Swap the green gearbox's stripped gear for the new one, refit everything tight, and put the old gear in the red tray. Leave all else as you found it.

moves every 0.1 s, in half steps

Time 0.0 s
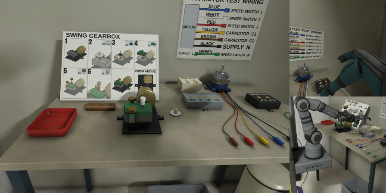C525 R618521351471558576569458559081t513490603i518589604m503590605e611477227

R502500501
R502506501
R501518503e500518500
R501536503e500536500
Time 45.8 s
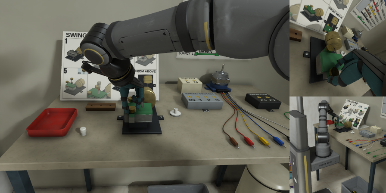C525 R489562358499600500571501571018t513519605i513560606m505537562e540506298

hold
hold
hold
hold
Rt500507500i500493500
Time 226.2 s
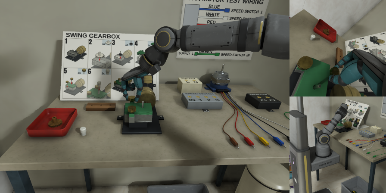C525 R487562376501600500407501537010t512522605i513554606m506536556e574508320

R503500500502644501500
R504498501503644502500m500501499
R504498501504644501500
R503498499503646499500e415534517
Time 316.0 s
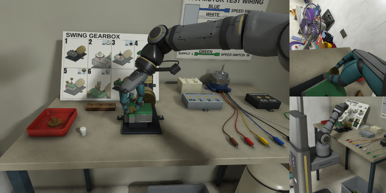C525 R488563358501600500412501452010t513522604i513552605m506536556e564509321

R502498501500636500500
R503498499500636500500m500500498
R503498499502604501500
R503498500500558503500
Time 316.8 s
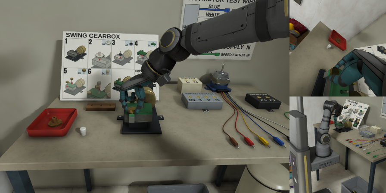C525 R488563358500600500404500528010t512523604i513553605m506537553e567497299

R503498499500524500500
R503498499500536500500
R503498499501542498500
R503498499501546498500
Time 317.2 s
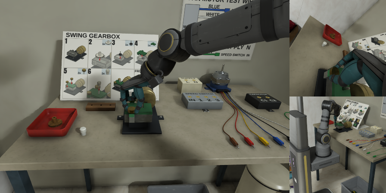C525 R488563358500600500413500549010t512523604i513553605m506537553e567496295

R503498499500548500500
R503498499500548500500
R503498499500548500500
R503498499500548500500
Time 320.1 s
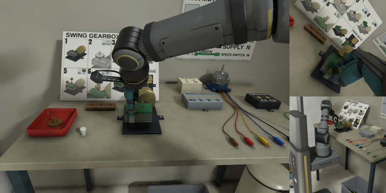C525 R488563358500600500509500600010t513523604i513553605m506537552e557498296

R501498498498522499500
R501498498500522500500
R503498499500524500500
R503498499500524500500
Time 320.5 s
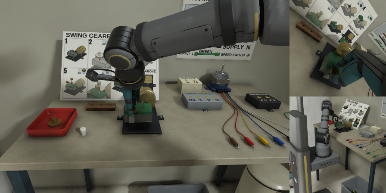C525 R488563358500600500523500597010t512523604i513553605m506537552e555499298

R503498499500518500500
R503498499500512500500
R503498499500510500500
R503498499498508499500
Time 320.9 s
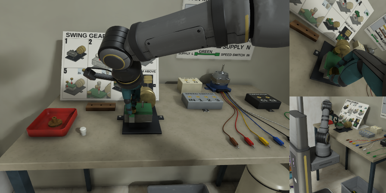C525 R488563358500600500531500595010t512523604i514553605m506537552e553500300

R501498498498508499500
R503498499500508500500
R503498499500508500500
R501498498500508500500
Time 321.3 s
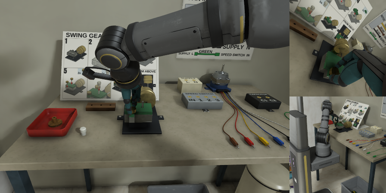C525 R488563358500600500536500593010t512523604i514553605m506537552e552501300

R501498498500510500500
R501498498500510500500
R503498499499508502500
R503498499499508502500
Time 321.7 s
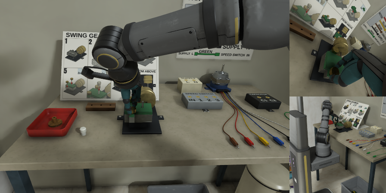C525 R488563358500600500540500592009t511523604i514553605m506537552e551502301

R503498499500514500500
R503498499498518499500
R503498499498522499500
R503498499500524500500t508527489
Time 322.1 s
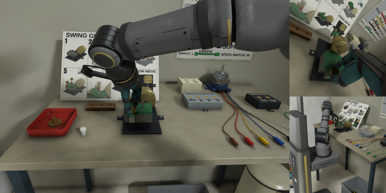C525 R488563358500600500549500587010t511523604i514553605m506537552e549503302

R502498497500524500500
R502498497500522500500
R501498498500516500500
hold
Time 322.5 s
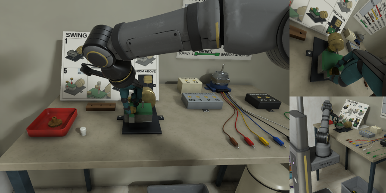C525 R488563358500600500558500581010t511523604i514553605m506537552e546505304

hold
R503498499500498500500
hold
hold
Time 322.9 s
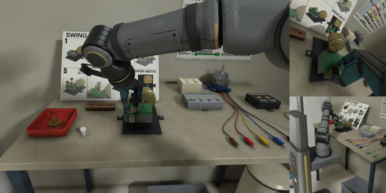C525 R488563358500600500559500581010t511523604i514553605m506537552e546505303

Rt510527489i504474488
hold
Rt507518494i502482493
Rt501504499i500496499
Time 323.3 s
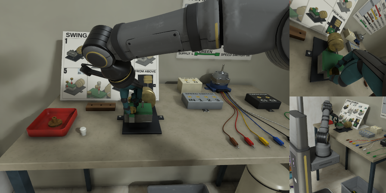C525 R488563358500600500559500581010t511523604i514553605m506537552e546505303

Rt499499500i500501500
R503496499t500499500i501501500
Rt500498500i500501500
Rt500498500i500502500
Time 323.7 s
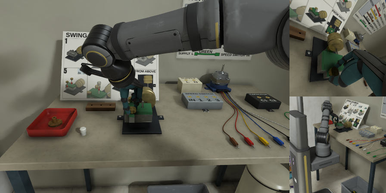C525 R489562358500600500559500581014t511521604i514556605m506537552e546505303

Rt501494500i500506500m500499502
Ri499507500m500499505
R502500501t501497500i499504500m500500506
Rt501499501m499501506
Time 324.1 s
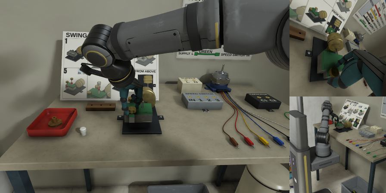C525 R488562358500600500559500580021t511516604i513562605m506537557e546505303

Rm499500505
R502498501t501500500
R502496501m500500502
hold
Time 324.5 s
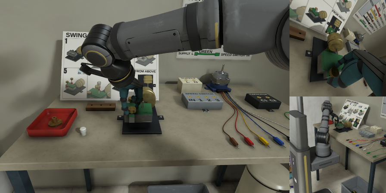C525 R488562358500600500559500580021t512516604i513562605m505537561e546505304

R502492501m500500501
R502482501
R498476499501498503500
R487478498502488511500
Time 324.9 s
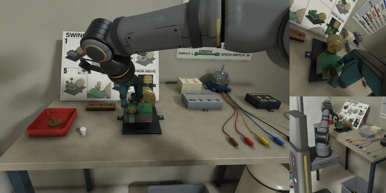C525 R488559358499600500559500581021t512516604i513562605m505536562e546504303

R472488498505476521500
R455502498508462530500
R443518494510452538500
R439528494512446542500
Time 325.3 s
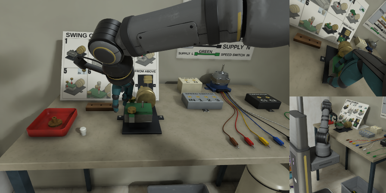C525 R480560358484599503542504591021t512516604i513562605m505536562e551501300

R437534495512446545500
R437538495512446545500
R437540495510446546500
R441540498511446544500
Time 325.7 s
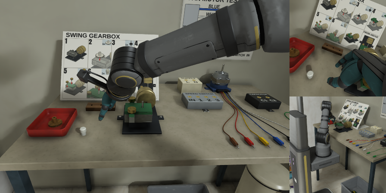C525 R466567356455589499504503600021t512516604i513562605m505536562e555499298

R448536498510450541500
R458528498507460532500
R472520495504472522500
R485510497
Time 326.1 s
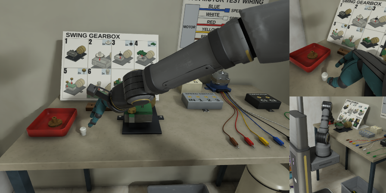C525 R459572356441580491481497598021t512516604i513562605m505536562e554500300

R496504499501494506500
hold
hold
hold
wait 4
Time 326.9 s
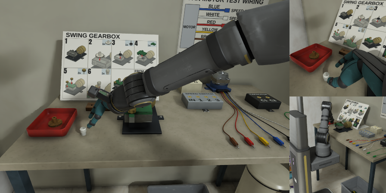C525 R458572356440579490480497598021t512516604i513562605m505536562e553500299

R494508501i500499500
R486518500t501508499i501491498m500500499
R480526498500498500500t500502500i500499500m500500501
R480526498t501509499i501491499m500500499
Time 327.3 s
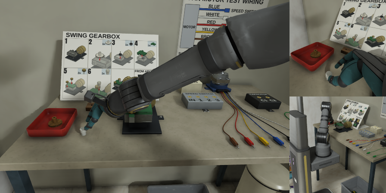C525 R455575355440579490479497598015t513520604i513558605m505536562e550501300

R482524497t500498501i500503501m500500501
R484520499
R490514498
hold
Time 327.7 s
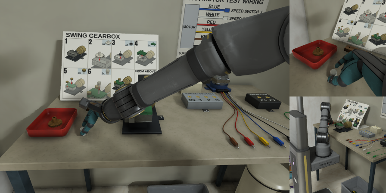C525 R452579355440579490479497598017t513519605i513560606m505536563e546503301

Ri499501500
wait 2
Rt500507500i500494500
hold
Ri500494500
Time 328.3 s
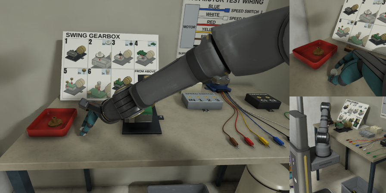C525 R452579355440579490479497598011t513522605i513557606m505536563e546504301

Rt500506500i500494500
Rt500505500i501494500
hold
Rt501512496i502487496m500500499
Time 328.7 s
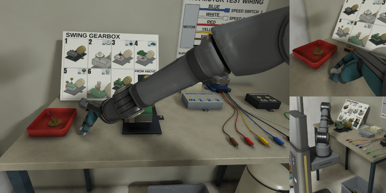C525 R452579355440579490479497598006t513526605i513553606m505536563e546504301

Rt502524489i504476489m500500497
Rt504533483i506469482
Rm500500497
R502494501t504533483i507469483m500500497
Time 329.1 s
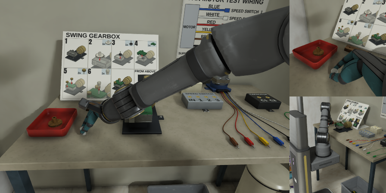C525 R452579355440579490479497598004t513527604i513551605m505536560e546504301

R502488501
R509474504499504502500m500500497
R520460506499508502500
R541446511500514500500
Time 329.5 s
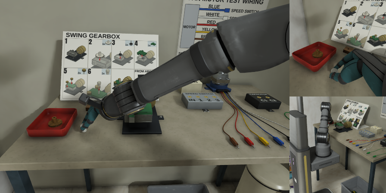C525 R454575355439579491481497598003t513528604i513551605m505537557e549502300

R565434516500520500500m500500498
R584430522500526500500
R597430526500530500500
R604436529499530497500m500501498
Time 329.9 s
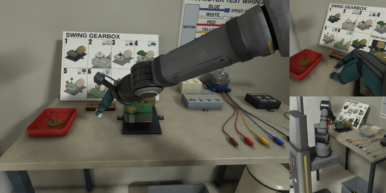C525 R467563359438579500496496600003t513528604i513551605m505537555e559497294

R610442530498530499500
R613452530498530499500
R612462532500530500500
R600476528500526500500
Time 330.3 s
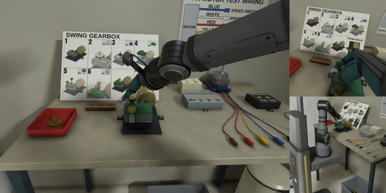C525 R486554364439579511514497599004t513528604i513551605m505538553e568494284

R579490523498520499500
R552498517498512499500
hold
R511502505
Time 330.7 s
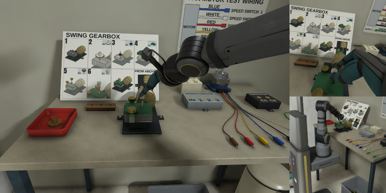C525 R497553368441579516523497597004t513528604i513551605m505538553e572494280

R503500502501502498500
hold
hold
hold
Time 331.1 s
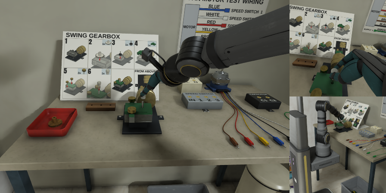C525 R497553368442579517524497597004t513528604i513551605m505538553e572494280

hold
R500502500
R501506498
R501510498501500498500
R501512498
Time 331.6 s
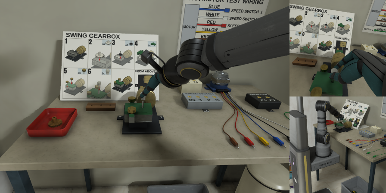C525 R497554367442580517524496597004t513528604i513551605m505538553e571494280

R500512500
R500512500
R502512501
R502512501
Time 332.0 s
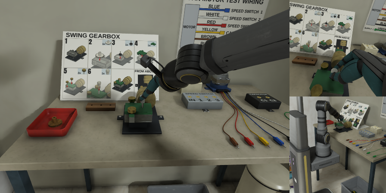C525 R497556367442580518524496597004t513528604i513551605m505538553e571494280

R502510501
R502506501
hold
hold
hold
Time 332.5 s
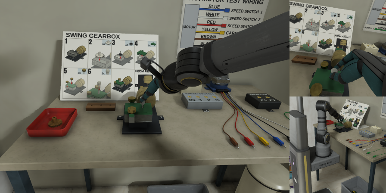C525 R497558367442580518524496597004t513528604i513551605m505538553e571494281

hold
hold
R501502503
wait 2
R502500501
hold
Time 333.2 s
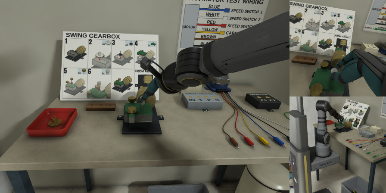C525 R497558367442580518524496597004t513528604i513551605m505538553e570494281

hold
hold
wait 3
R502504501
R502508501
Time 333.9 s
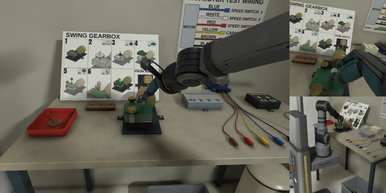C525 R497558367442580518524496597004t513528604i513551605m505538553e570494281

R502512501
R503516502501500498500
R504520501
R504522501
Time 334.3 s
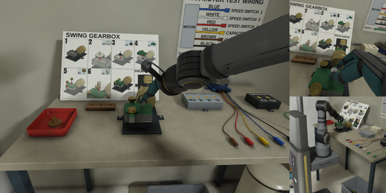C525 R497559367442579519524494597004t516528604i513551605m505538553e570494281

R502524501
R502526501
hold
R499500504500500500500
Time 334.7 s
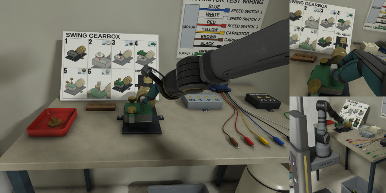C525 R497561367442580518524495597000t517531603i513550605m505538553e570494282

R498484503500500500500
Rt501528485
hold
hold
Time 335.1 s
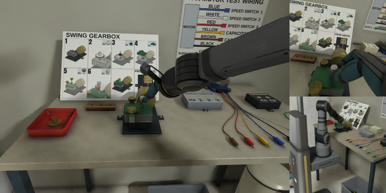C525 R497560367443580518524495597000t515531604i513550605m505538553e570494281

Rt504529485
R502498501500500500500
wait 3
R502498501
Rt505529484
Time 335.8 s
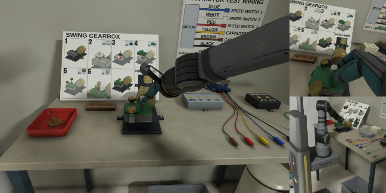C525 R497560367443580518524495597000t515531604i513550605m505538553e570494282

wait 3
Rt502517493i503483493
R502494501t500502500i500498500
R502494501499500502500t500499500i500501500
R502494501t500499500i500501500
